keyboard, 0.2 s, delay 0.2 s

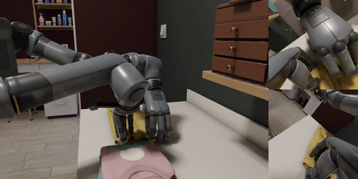R -39 292 594, 4 100 8, -17 -7 98, 27, tips 17 25 123, 26 69 125, 6 68 124, -15 69 121. L 50 292 611, -6 100 -1, -28 -1 96, 27, tips 16 -24 123, 25 -68 125, 6 -68 124, -15 -69 121. Base. Camera 310, 0 24 97, 100 1 0

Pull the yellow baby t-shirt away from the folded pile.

R> a1 f1 w2 x13 thumb 0 2 1 index -1 -3 0 middle 0 -4 1 ring 0 -2 0 L> a1 w3 x13 thumb 0 -1 0 index -1 3 0 middle 0 2 0 ring 0 2 0
